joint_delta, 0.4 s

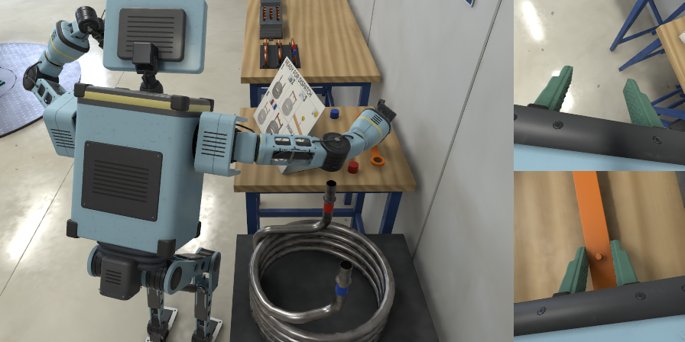R joints 86 71 -49 52 -79 61 -44, 583 -676 32, 57 14 -81, 25 -97 1, 29. L joints 121 59 -39 122 -89 104 40, 466 277 340, 58 -21 -79, -34 -94 0, 66. Torso joints 340. Base. Camera -892 -630 1027, 74 22 -64, 26 -96 -2

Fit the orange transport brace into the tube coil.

R633484516468459660446472 L500501500500500500500500 B500500500
